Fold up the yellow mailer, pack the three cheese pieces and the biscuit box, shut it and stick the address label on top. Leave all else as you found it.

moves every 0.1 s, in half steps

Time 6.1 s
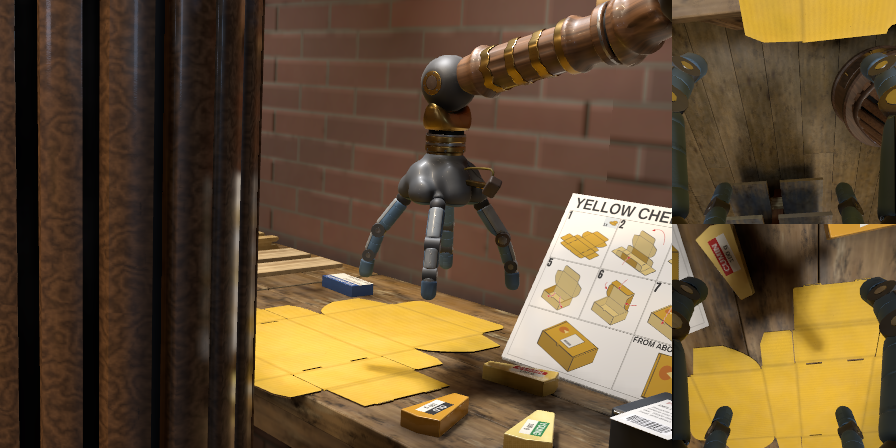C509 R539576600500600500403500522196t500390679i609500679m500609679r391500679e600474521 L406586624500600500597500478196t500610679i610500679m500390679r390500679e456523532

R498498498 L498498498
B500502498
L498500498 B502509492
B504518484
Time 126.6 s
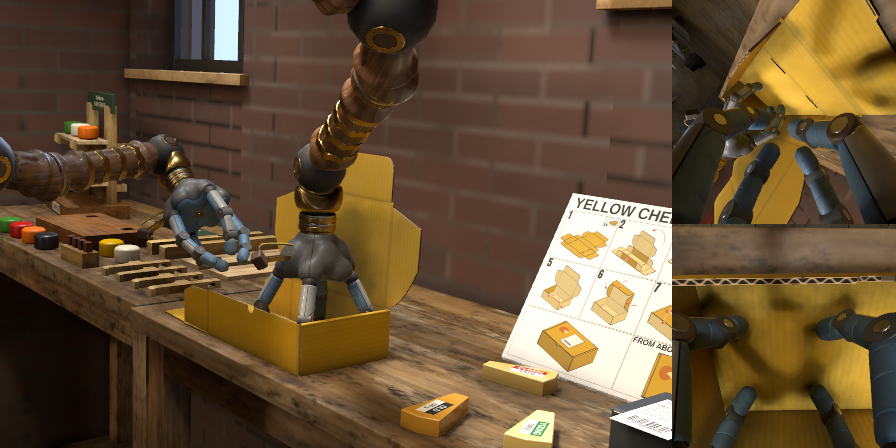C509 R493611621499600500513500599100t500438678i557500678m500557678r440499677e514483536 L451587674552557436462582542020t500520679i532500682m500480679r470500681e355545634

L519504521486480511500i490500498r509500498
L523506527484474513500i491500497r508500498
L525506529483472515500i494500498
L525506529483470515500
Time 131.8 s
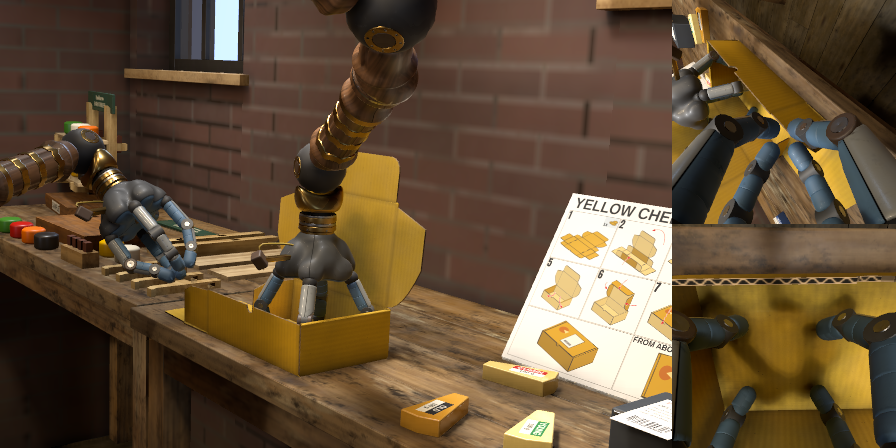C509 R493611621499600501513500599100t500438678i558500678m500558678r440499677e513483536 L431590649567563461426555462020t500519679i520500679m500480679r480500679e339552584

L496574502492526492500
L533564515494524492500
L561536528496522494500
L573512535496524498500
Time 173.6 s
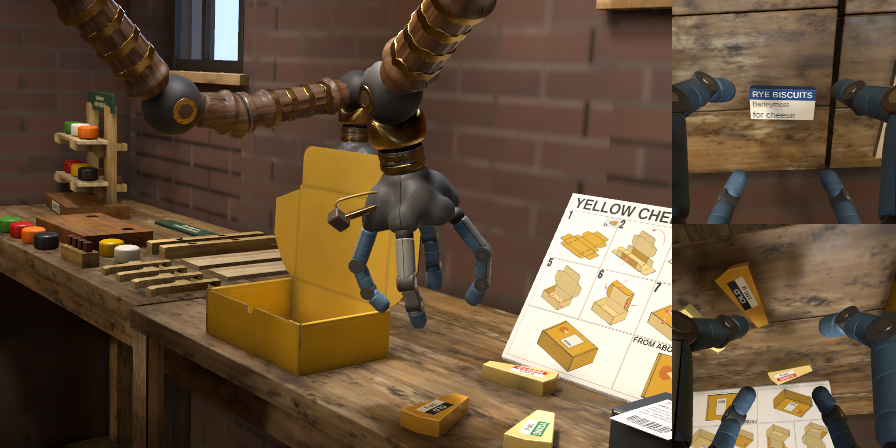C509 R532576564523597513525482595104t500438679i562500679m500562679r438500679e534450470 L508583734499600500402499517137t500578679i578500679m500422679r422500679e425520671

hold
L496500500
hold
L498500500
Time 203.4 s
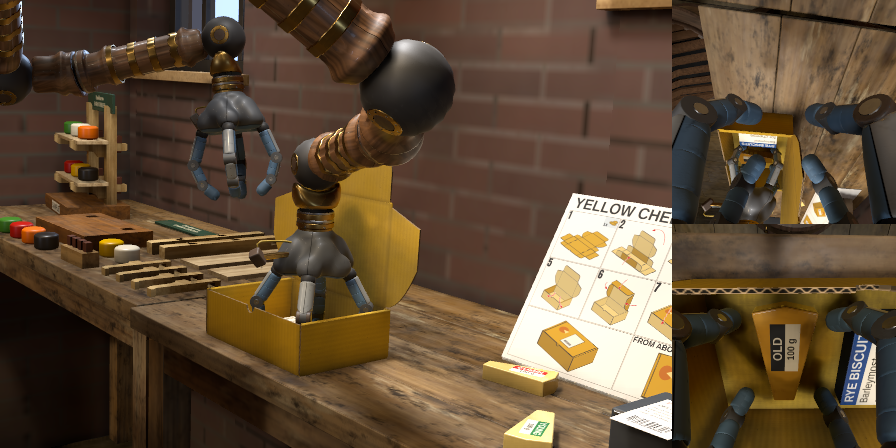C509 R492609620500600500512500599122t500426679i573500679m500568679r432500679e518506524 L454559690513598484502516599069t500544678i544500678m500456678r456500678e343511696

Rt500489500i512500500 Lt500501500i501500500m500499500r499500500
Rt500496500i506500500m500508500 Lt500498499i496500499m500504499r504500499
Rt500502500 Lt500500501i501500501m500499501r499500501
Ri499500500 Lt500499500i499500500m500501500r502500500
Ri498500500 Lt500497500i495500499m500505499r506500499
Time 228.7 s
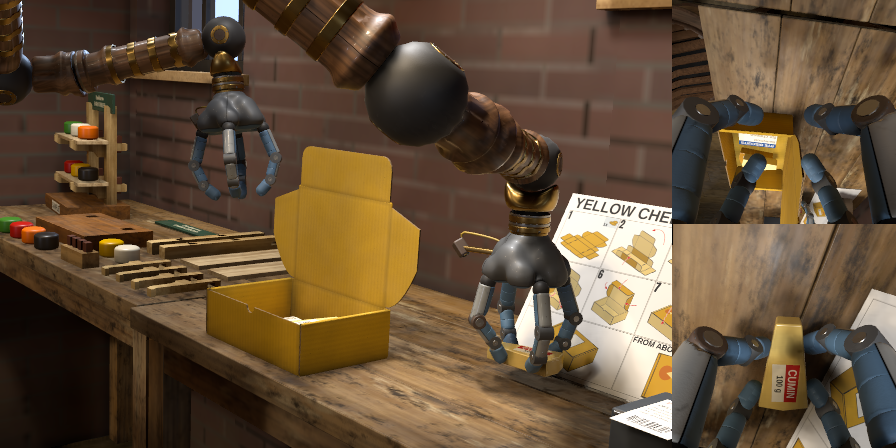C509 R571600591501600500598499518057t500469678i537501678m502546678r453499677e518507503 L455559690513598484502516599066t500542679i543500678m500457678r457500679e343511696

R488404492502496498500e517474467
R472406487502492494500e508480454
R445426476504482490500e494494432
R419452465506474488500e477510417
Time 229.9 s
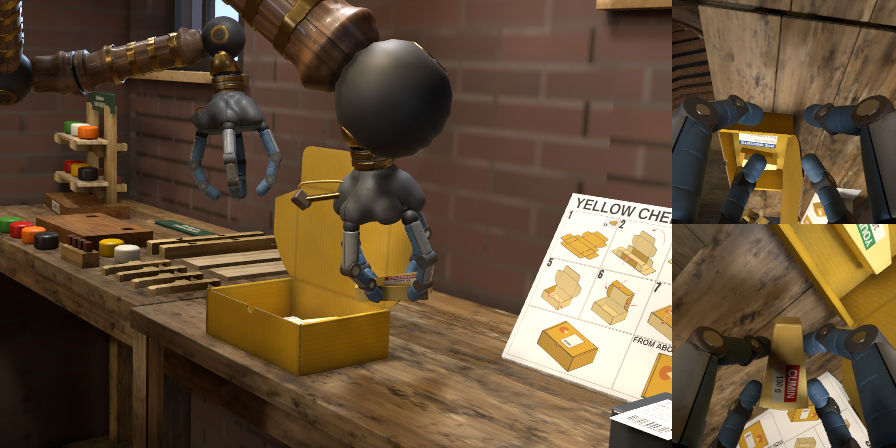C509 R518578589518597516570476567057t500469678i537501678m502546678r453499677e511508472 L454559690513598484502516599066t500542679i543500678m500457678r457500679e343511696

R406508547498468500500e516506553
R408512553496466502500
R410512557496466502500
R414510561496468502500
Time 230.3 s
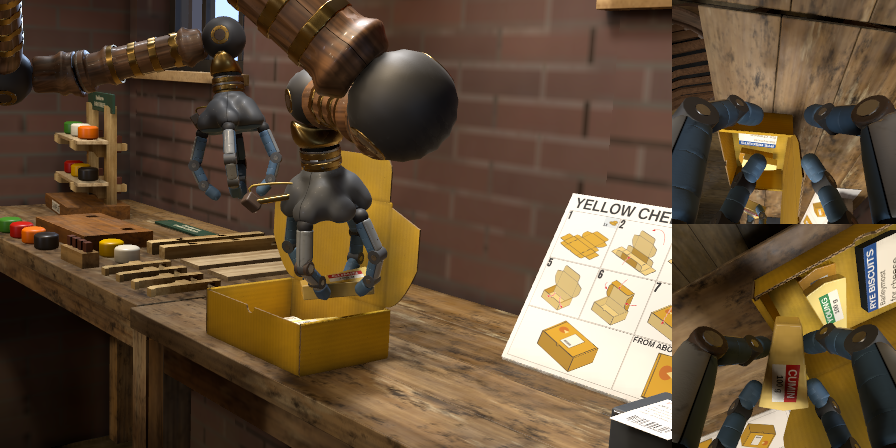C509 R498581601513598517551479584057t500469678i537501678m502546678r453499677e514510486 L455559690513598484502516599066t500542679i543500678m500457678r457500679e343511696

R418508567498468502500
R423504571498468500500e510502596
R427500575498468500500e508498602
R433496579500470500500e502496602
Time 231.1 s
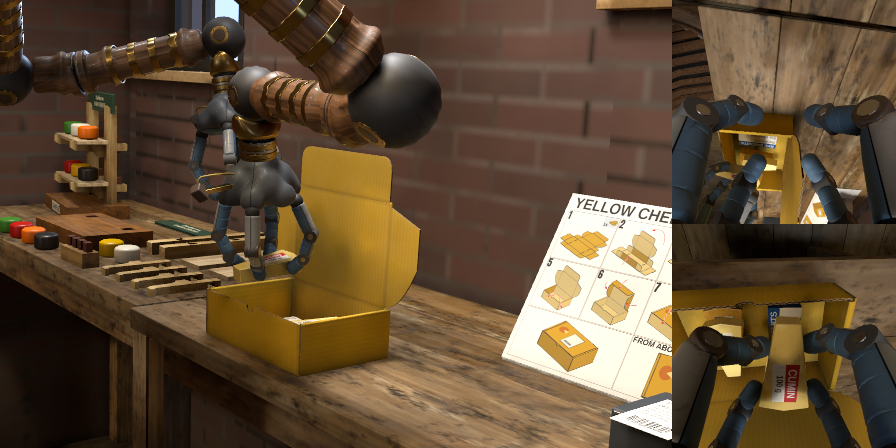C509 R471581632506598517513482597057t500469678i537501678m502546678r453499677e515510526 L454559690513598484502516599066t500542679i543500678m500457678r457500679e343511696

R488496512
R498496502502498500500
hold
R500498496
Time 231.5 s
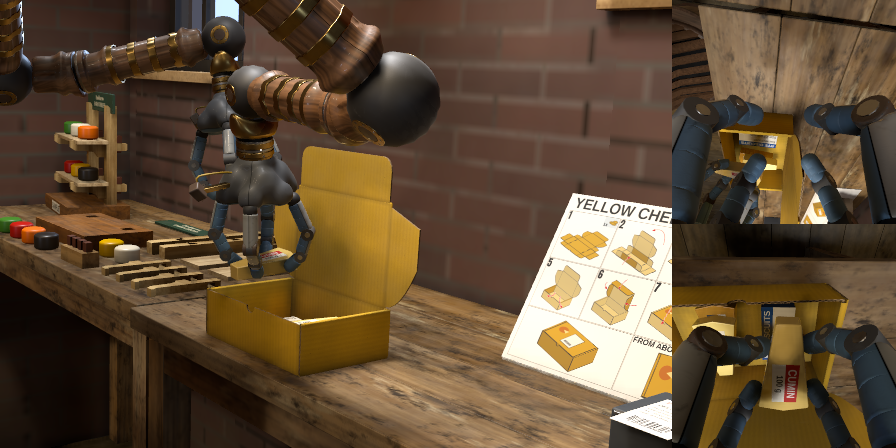C509 R470581633506598518511482598057t500469678i537501678m502546678r453499677e514510528 L455559690513598484502516599066t500542679i543500678m500457678r457500679e343511696

hold
hold
R506506502496500502500
R512514508492500502500
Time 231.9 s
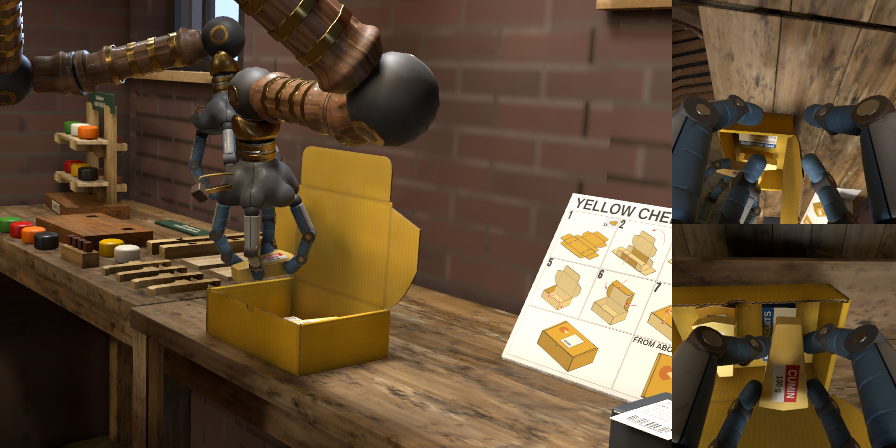C509 R471582634505599516512484598057t500469678i537501678m502546678r453499677e514510528 L454559690514598484502516599066t500542679i543500678m500457678r457500679e343511696

R523524515484500505500
R529536519480498507500
R529552521482500507500
R523564515486500505500
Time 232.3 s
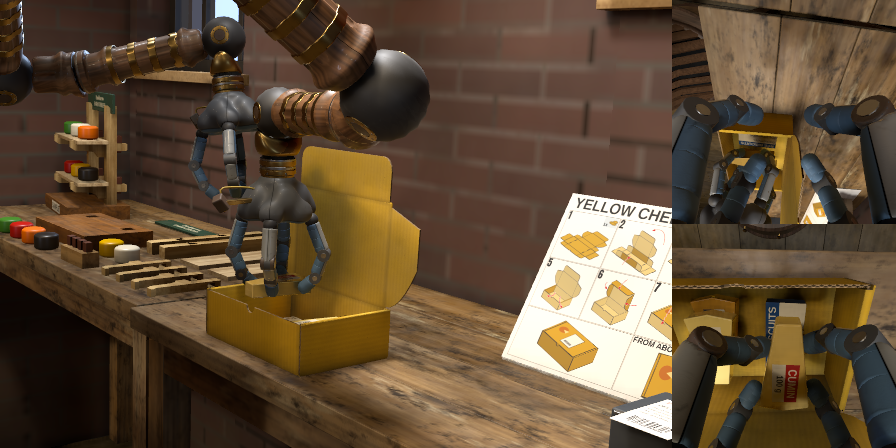C509 R477592638500600502512498599057t500469678i537501678m502546678r453499677e512509537 L455559690513598484502516599066t500542679i543500678m500457678r457500679e343511696

R512558508492500502500e485506529
R504546500
R500532496
R498524496
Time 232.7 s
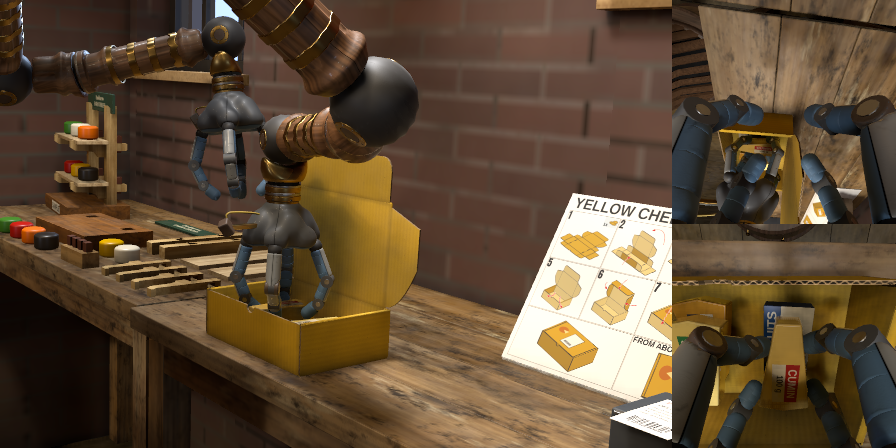C509 R478602638499600500512501599057t500469678i537501678m502546678r453499677e509511541 L454559690513598484502516599066t500542679i543500678m500457678r457500679e343511696

R500512498
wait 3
Rt501503499i495496498m497497499r503503499
Rt500501500i499500500m500499500r501500500
Rt500499500i501500500m500501500r499500500
Rt500498500i502500500m500502500r498500500
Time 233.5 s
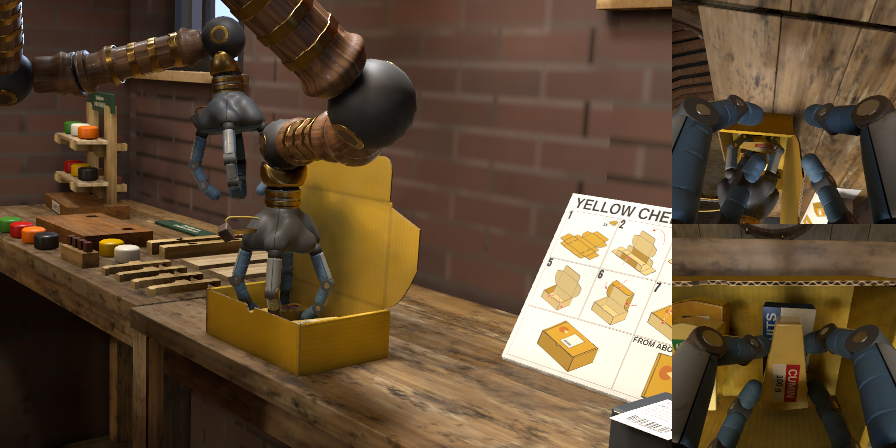C509 R478603638500600500512500599059t500469678i538502678m503547678r452498677e509512540 L454559690513598484502516599066t500542679i543500678m500457678r457500679e343511696

Rt500497500i502499500m499503500r497501500
Rt500497500i503499500m499503500r496501500
Rt500487500i509499500m498509500r490501500
Rt500480501i515499501m498514501r485501501
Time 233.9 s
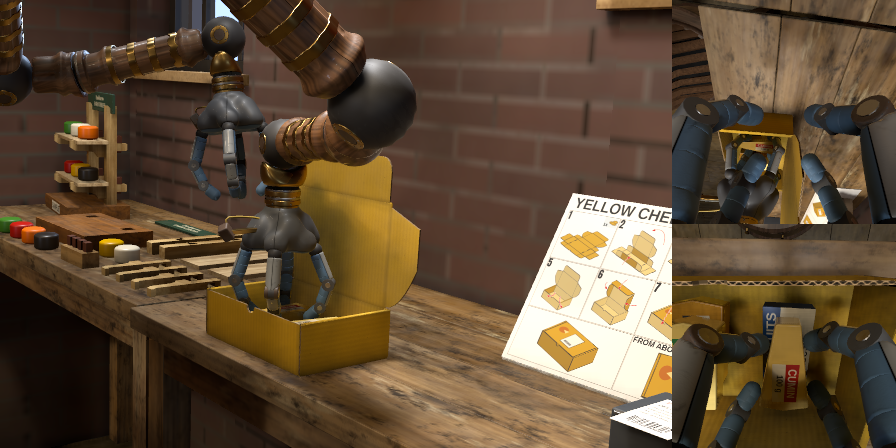C509 R478603638500600500512500599068t500463678i541501678m502551678r448499678e509512540 L454559690513598484502516599066t500542679i543500678m500457678r457500679e343511696

Rt500478501i517499501m498516501r484501501
Rm499510500r490501501
Rm500503500r497500501
Rm500498500r501500500
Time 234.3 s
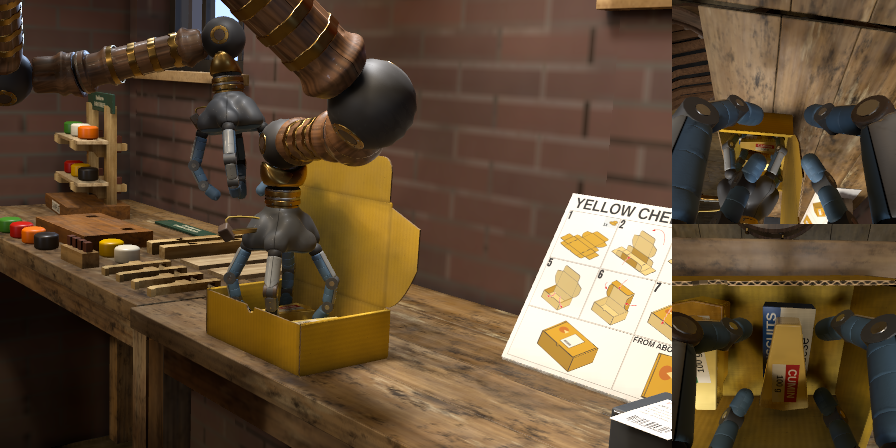C509 R478603638500600500512500599103t500442679i557500679m500564679r434500679e509512540 L454559690513598484502516599066t500542679i543500678m500457678r457500679e343511696

Rm500497500r503500500
Rm500496500r504500500
R498496498m500496500r505500500
R498494496r505500500
R498486496502500496500r504500500
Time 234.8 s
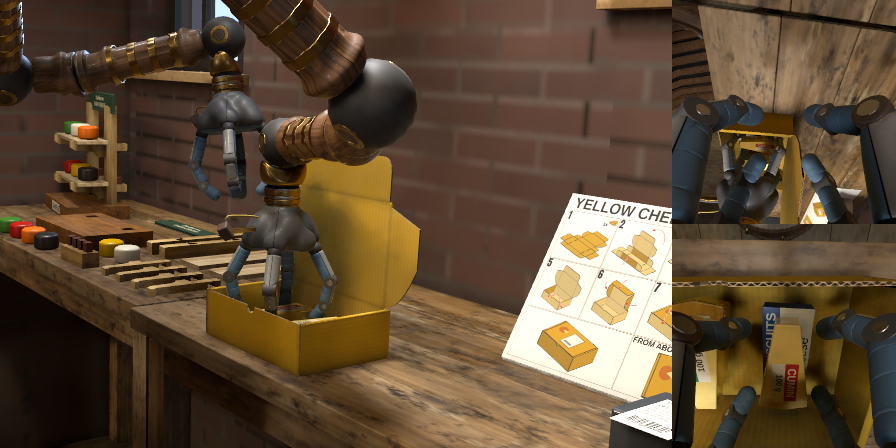C509 R478603638500600500512500599099t500441679i558500679m500560679r439500679e509512540 L454559690513598484502516599066t500542679i543500678m500457678r457500679e343511696

R496472494504500494500
R490454488510500492500
R479432481516500491500e521488467
R477422465518494493500e528484451
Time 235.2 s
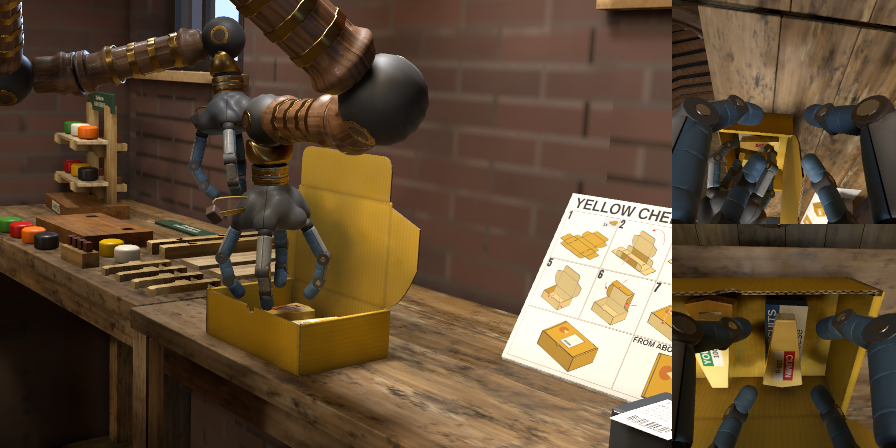C509 R475591636506599509511490599098t500441679i558500679m500559679r441500679e512510536 L454559690514598484502516599066t500542679i543500678m500457678r457500679e343511696

R480422449518486497500e534482433
R494436438514478499500e535478423
R512454434508470500500e537468425
R524470435504466500500e539458429
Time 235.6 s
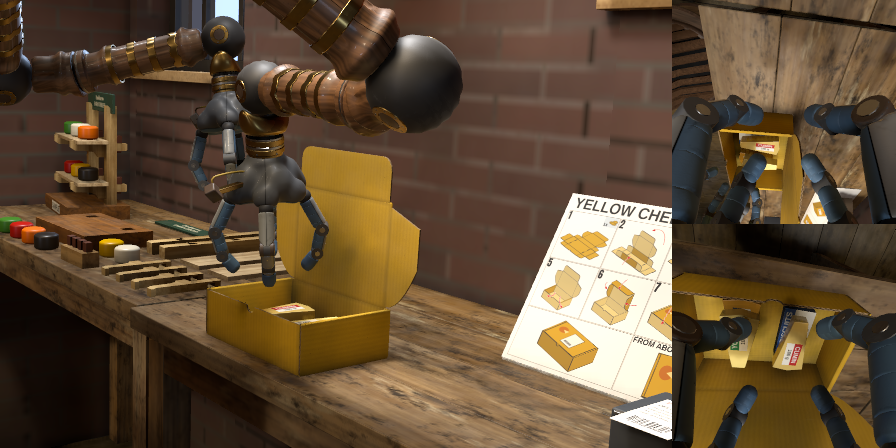C509 R475578624505598520492480598098t500441679i558500679m500559679r441500679e519505519 L454559690514598484502516599066t500542679i543500678m500457678r457500679e343511696

R530478437500464500500
R532480439500464498500
R534480439500464498500
R536480441498464498500
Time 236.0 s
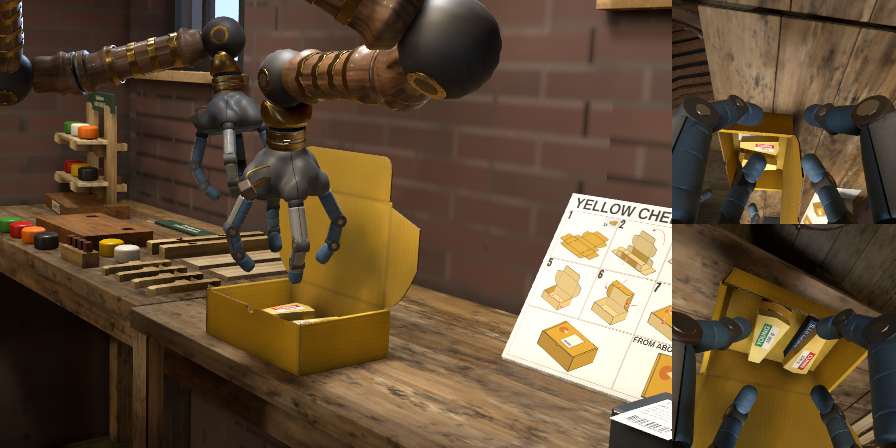C509 R482574611501598522466480592098t500441679i558500679m500559679r441500679e527495504 L454559690514598484502516599066t500542679i543500678m500457678r457500679e343511696

R542480444498464498500
R546480450500464498500
R550480454500464500500
R557480458500464498500e520430455
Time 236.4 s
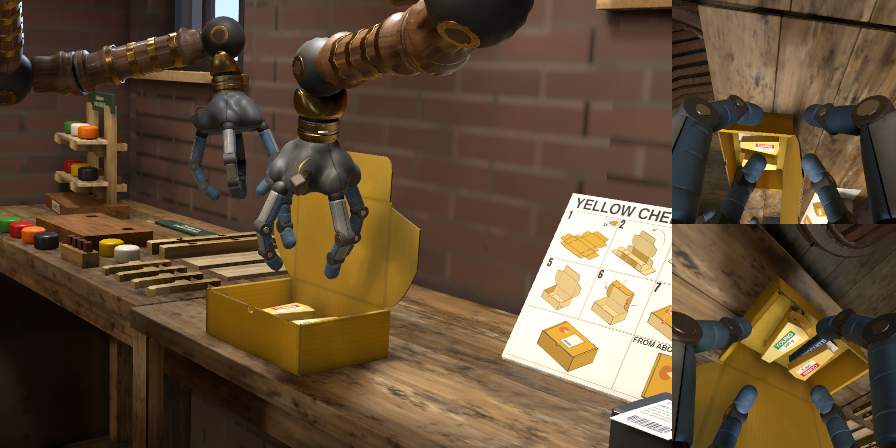C509 R493570601496598521441481579098t500441679i558500679m500559679r441500679e532482492 L454559690514598484502516599066t500542679i543500678m500457678r457500679e343511696

R561480462500464498500e519428461
R565480466500466498500e515432463
R571480469500466498500
R575480473502464498500
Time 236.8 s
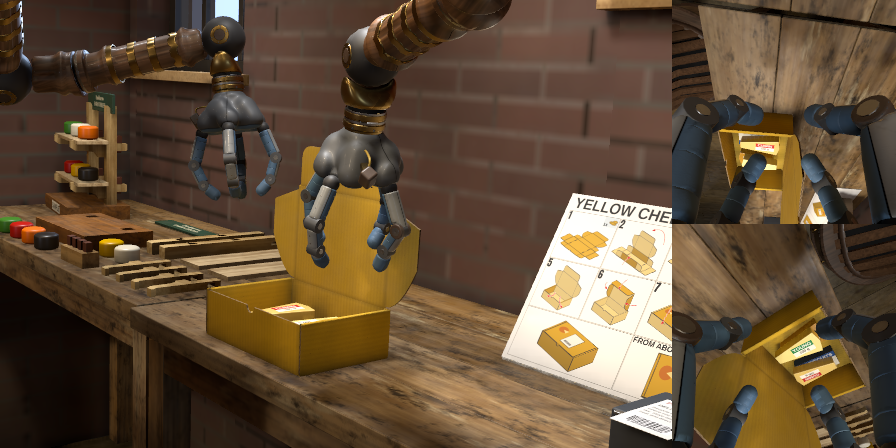C509 R508566594492598520422482560098t500441679i558500679m500559679r441500679e535467483 L454559690514598484502516599066t500542679i543500678m500457678r457500679e343511696

R579480477502464498500
R583480479500464498500
R583480481500464496500
R581480483502466496500
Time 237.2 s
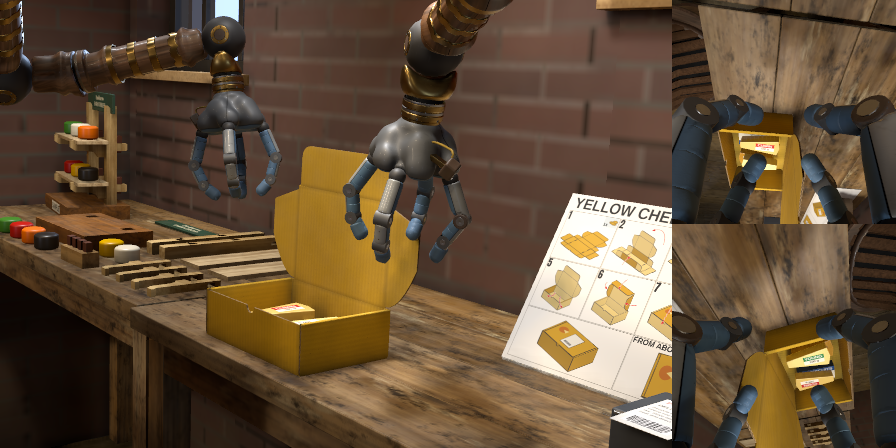C509 R523562590489598518410483540098t500441679i558500679m500559679r441500679e536457479 L455559690513598484502516599066t500542679i543500678m500457678r457500679e343511696

R575482483502468498500
R562484486500474498500
R544488488500480498500
R524492493500488498500e502492504
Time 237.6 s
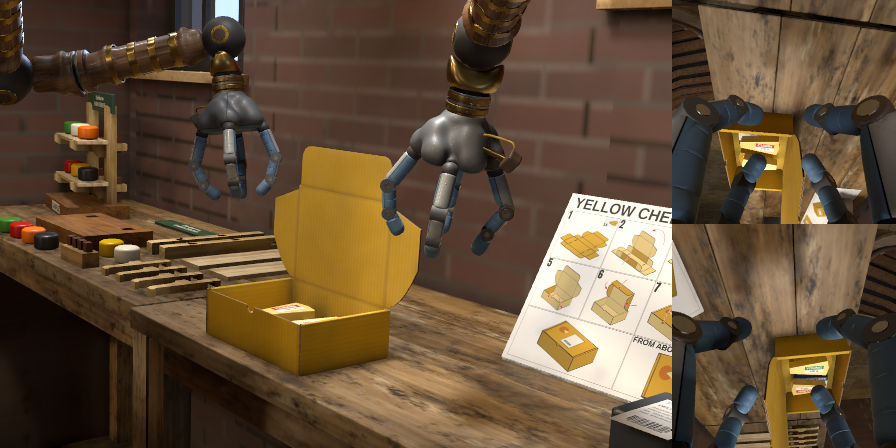C509 R538559587486598516403483519098t500441679i558500679m500559679r441500679e536453478 L455559690513598484502516599066t500542679i543500678m500457678r457500679e343511696

R508496496e502494506
hold
hold
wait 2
L496500500
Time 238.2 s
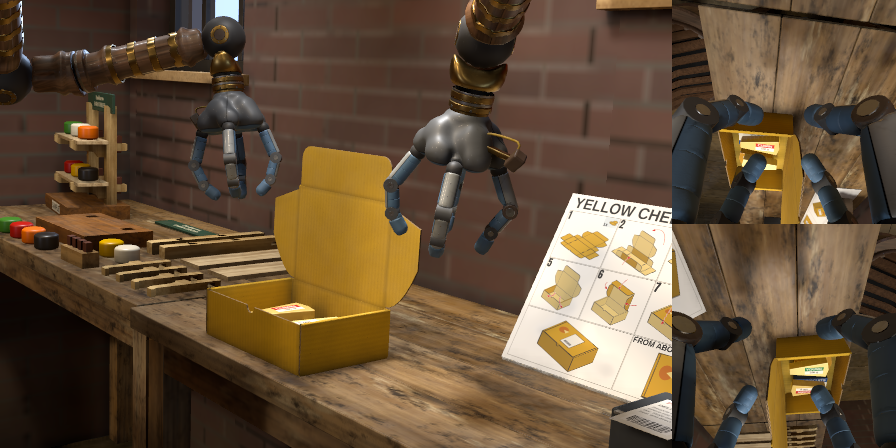C509 R538558587487598516403484519098t500441679i558500679m500559679r441500679e536452478 L455559690513598484502516599066t500542679i543500678m500457678r457500679e343511696

L492504500
L488508500e498510492
L486510503e495516486
L482512505e493516484
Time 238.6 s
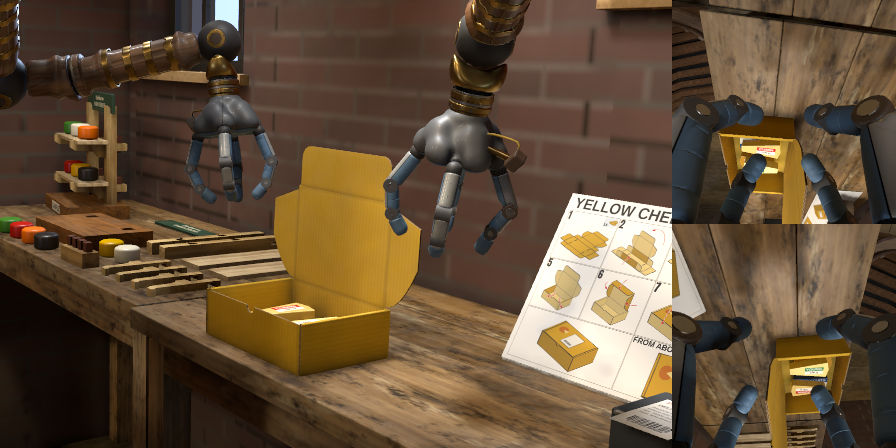C509 R538558587487598516403484519098t500441679i558500679m500559679r441500679e536453478 L452561691514598484502516599066t500542679i543500678m500457678r457500679e341513694

L480514505e491514482
L478516503e489516478
L476518503498498500500e487520474
L472522505e485522473
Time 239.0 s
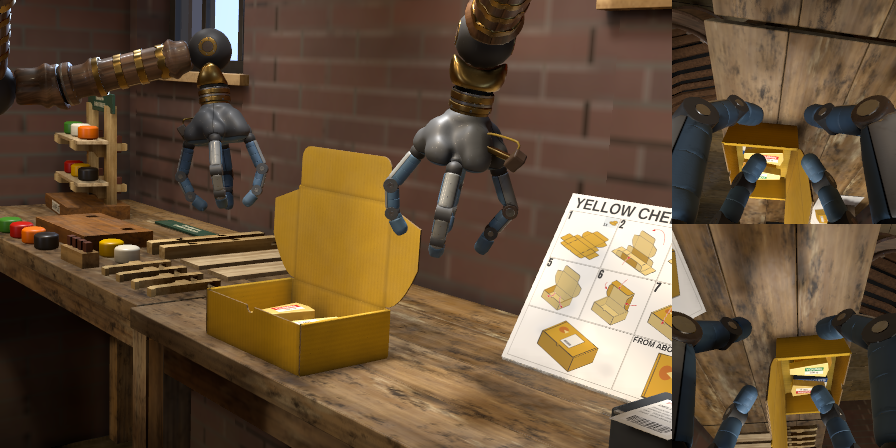C509 R538558587487598516403484519098t500441679i558500679m500559679r441500679e536452478 L447565692514598483502517599066t500542679i543500678m500457678r457500679e337516688

L470524505e485524469
L470524503e487526464
L468526503e487526460
L468526501500498500500e486528458
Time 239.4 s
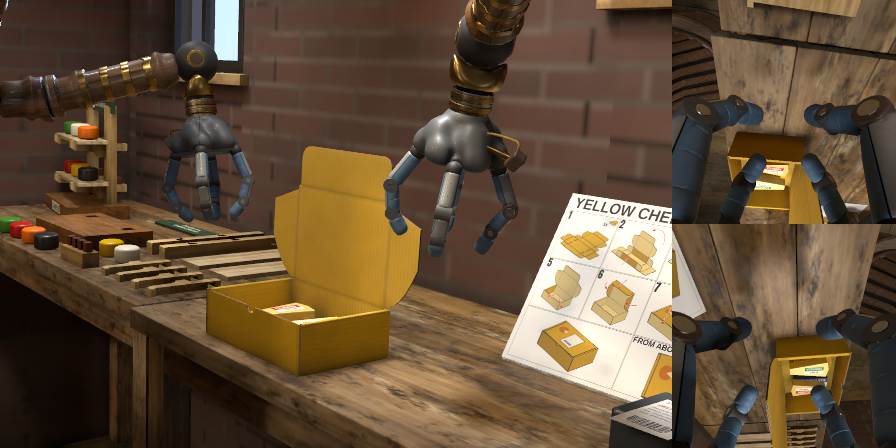C509 R538558587487598516403484519098t500441679i558500679m500559679r441500679e536452478 L442570693514598483502517599066t500542679i543500678m500457678r457500679e333522680

L468526501e488530454
L468526499500500500500e490530452
L470526499500500498500e492530448
L470528497e496532446
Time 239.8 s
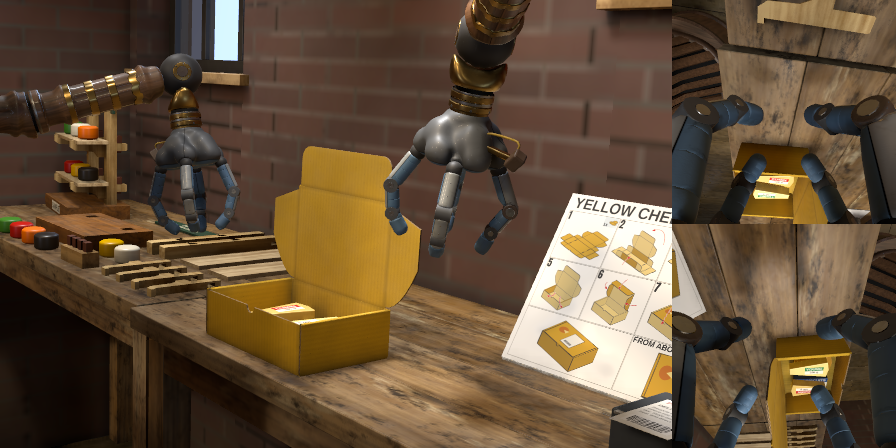C509 R538558587487598516403484519098t500441679i558500679m500559679r441500679e536452478 L434577694516597483501518598066t500542679i543500678m500457678r457500679e329529668

L470526497500500498500e500532446
L474524497e504532446
L476524497500500498500e510530444
L478522497e512530444
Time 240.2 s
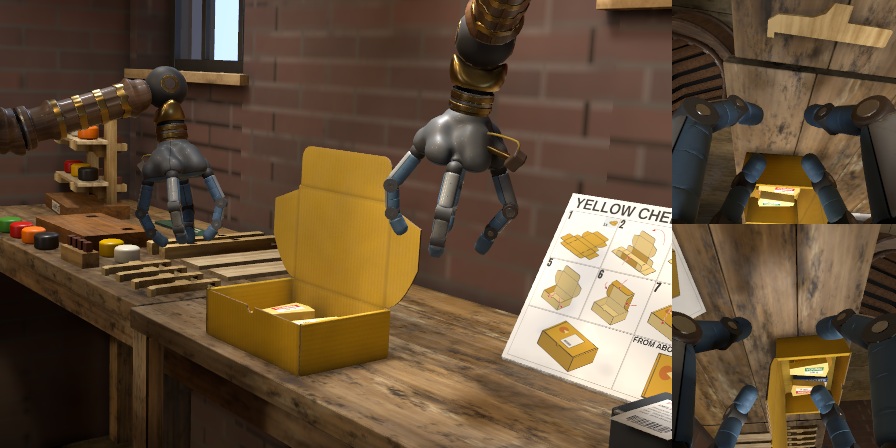C509 R538558587487598516403484519098t500441679i558500679m500559679r441500679e536452478 L429583693518597482501518598066t500542679i543500678m500457678r457500679e329536655

L480520497502500498500e516530443
L484518497502500496500e520530445
L486516499e526528447
L488514500502500498500e532526449
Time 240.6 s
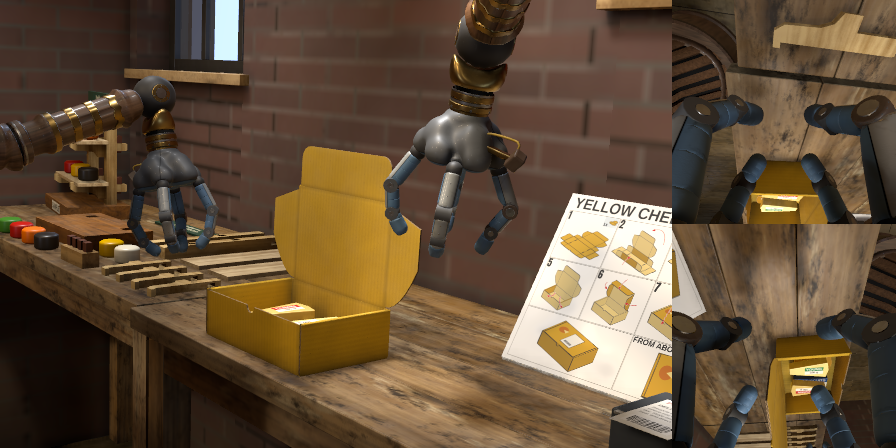C509 R538558587487598516403484519098t500441679i558500679m500559679r441500679e536453478 L426587693520596483502517599066t500542679i543500678m500457678r457500679e332542642

L490510502502500496500e534524451
L492508506504500496500e538524455
L494506506504500496500e542522456
L494504508e547520462
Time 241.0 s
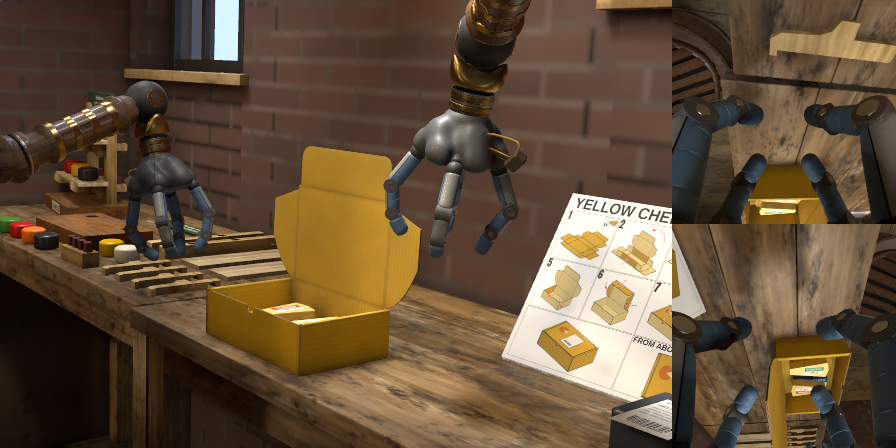C509 R538558587487598516403484519098t500441679i558500679m500559679r441500679e536453478 L425589695524596485502515599066t500542679i543500678m500457678r457500679e339547631

L496500512504500498500e549518466
L499498516506500496500e551516470
L497496518504500496500e551514474
L497494518504500498500e553512480
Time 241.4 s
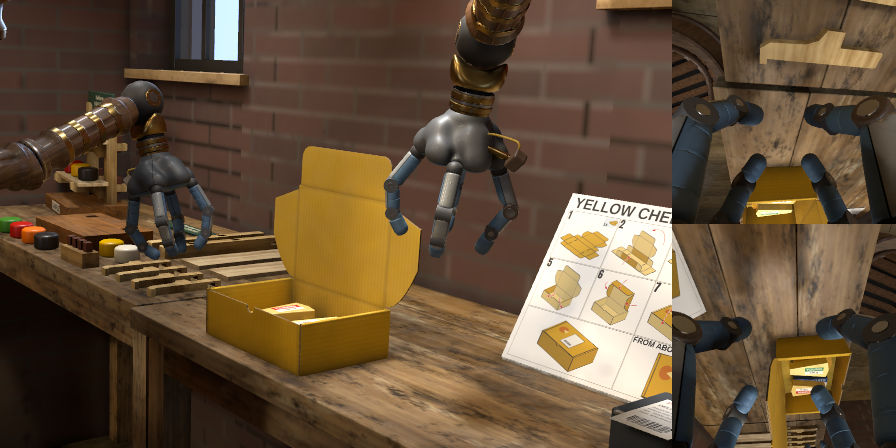C509 R539558587487598516403484519098t500441679i558500679m500559679r441500679e536452478 L425588699527596487503512599066t500542679i543500678m500457678r457500679e349550625

L497492522506500498500e553510482
L499490524506500496500e552510486
L497488524506500498500e550508492
L495488524506500498500e548506494
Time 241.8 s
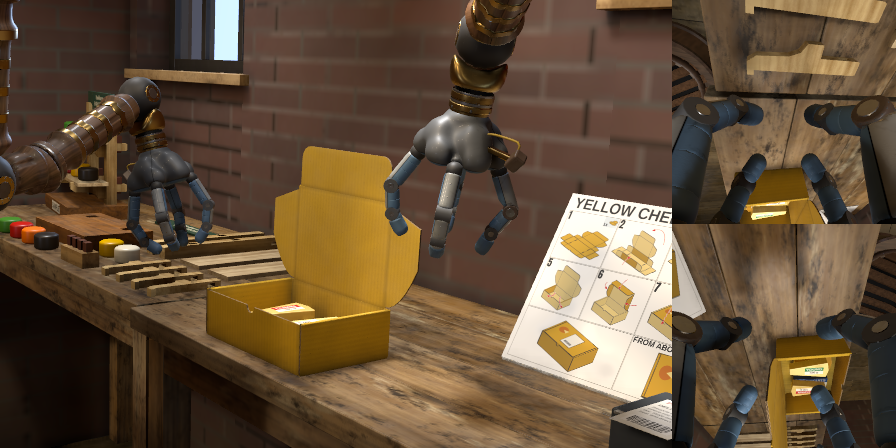C509 R539558587487598516403484519098t500441679i558500679m500559679r441500679e536453478 L424587703529595491503508600066t500542679i543500678m500457678r457500679e358552622

L495486526506500498500e548504498
L495486528506500498500e546502500
L495486526506500498500e542502502
L493486524506500500500
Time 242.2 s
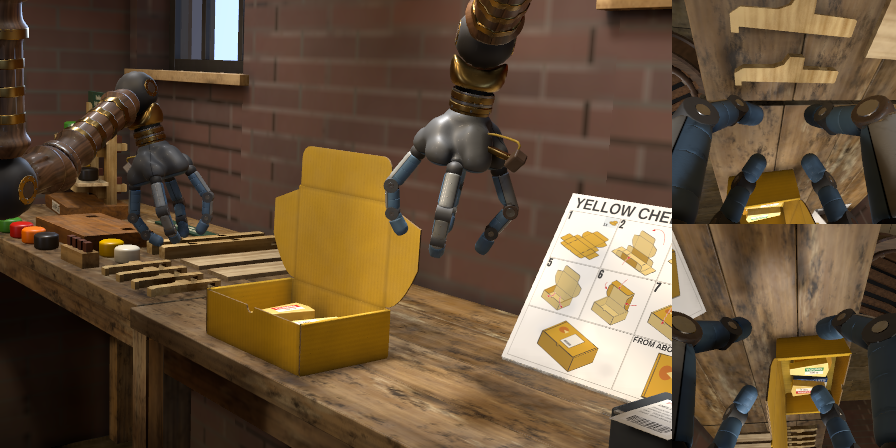C509 R539558587487598516403484519098t500441679i558500679m500559679r441500679e536452478 L424583710531595495503504600066t500542679i543500678m500457678r457500679e367552621

L491484524506498500500
L493484524506498500500
L491486522
L491488520504500500500
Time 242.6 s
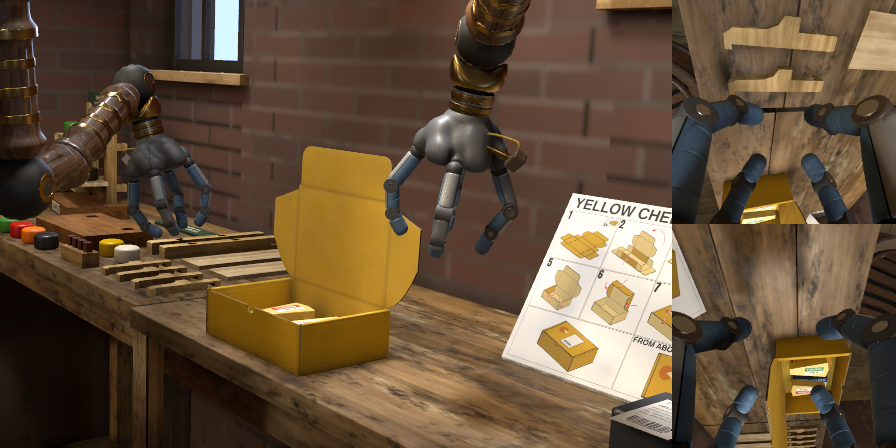C509 R538558587487598516403484519098t500441679i558500679m500559679r441500679e536452478 L422581715531595498503501600066t500542679i543500678m500457678r457500679e374552623

L493488518504500498500
L493490514504500498500
L492492510504500500500
L494492508
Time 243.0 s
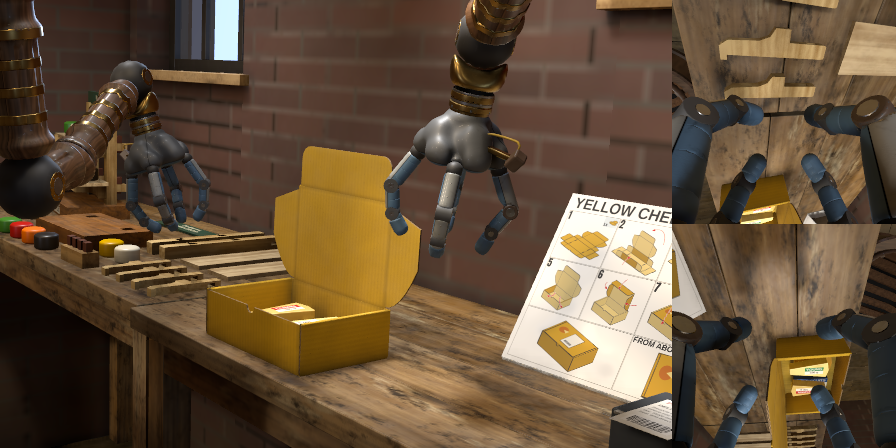C509 R539558587487598516403484519098t500441679i558500679m500559679r441500679e536452478 L421578719532595501503498600066t500542679i543500678m500457678r457500679e377552624

L496494506e508498508
L498496504e502498506
L496498502e502500502
Le506500500
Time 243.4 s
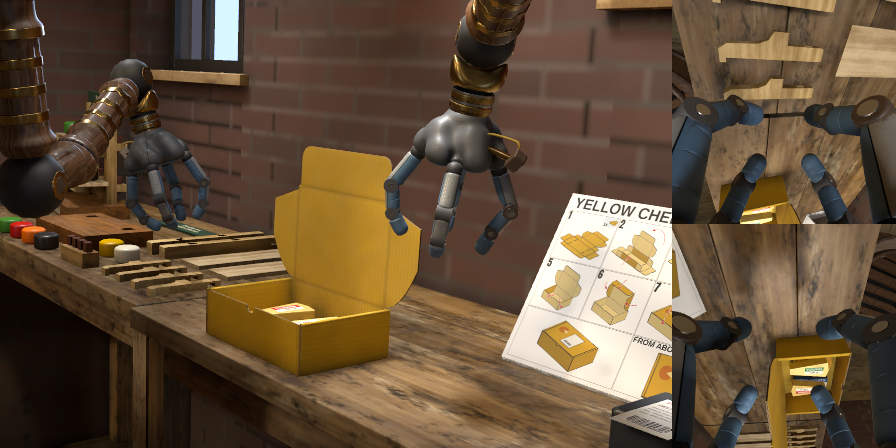C509 R539558587487598516403484519098t500441679i558500679m500559679r441500679e536452478 L421578720532595501503498600066t500542679i543500678m500457678r457500679e378552625

hold
hold
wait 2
L502498500
L506498498
